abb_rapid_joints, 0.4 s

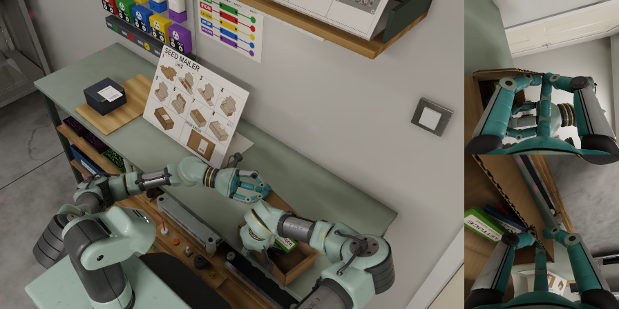R joints 96 12 -114 108 -122 64 144, 456 45 42, 17 23 -96, -50 86 12, 0, tips 0 -6 145, 7 6 146, -6 1 145. L joints 37 44 -44 101 -59 34 -63, 550 84 167, 39 -92 0, 28 12 95, 4, tips 0 12 144, 6 -5 142, -10 5 142. Torso joints 329. Base. Camera -70 -348 1106, 51 46 -72, 67 -74 0
T_ROB_R: MoveAbsJ [96.1,12.4,-113.8,108.0,-122.2,64.1,144.4], vmax, fine, tool0;
T_ROB_R: g_MoveTo 0.0;
T_ROB_R: Set_thumb [0.0,-6.3,145.3];
T_ROB_R: Set_index [6.8,5.5,145.5];
T_ROB_R: Set_middle [-6.1,1.2,145.3];
T_ROB_L: MoveAbsJ [36.6,43.8,-43.7,100.8,-59.1,34.1,-63.3], vmax, fine, tool0;
T_ROB_L: g_MoveTo 4.5;
T_ROB_L: Set_thumb [0.0,12.0,144.1];
T_ROB_L: Set_index [5.8,-4.6,142.4];
T_ROB_L: Set_middle [-10.4,4.6,141.9];
Set_torso [328.8];
Set_base [0.0,0.0,0.0];

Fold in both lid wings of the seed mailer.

T_ROB_R: MoveAbsJ [96.1,12.3,-113.8,108.0,-122.4,64.1,144.6], vmax, fine, tool0;
T_ROB_R: g_MoveTo 40.2;
T_ROB_R: Set_thumb [0.0,21.0,124.9];
T_ROB_R: Set_index [-27.1,-15.2,112.4];
T_ROB_R: Set_middle [28.2,-16.2,111.8];
T_ROB_L: MoveAbsJ [43.6,43.6,-48.7,92.7,-52.9,46.9,-56.9], vmax, fine, tool0;
T_ROB_L: g_MoveTo 18.5;
T_ROB_L: Set_thumb [0.0,20.7,144.6];
T_ROB_L: Set_index [14.7,-10.5,144.2];
T_ROB_L: Set_middle [-18.7,-3.2,143.5];
Set_torso [330.0];
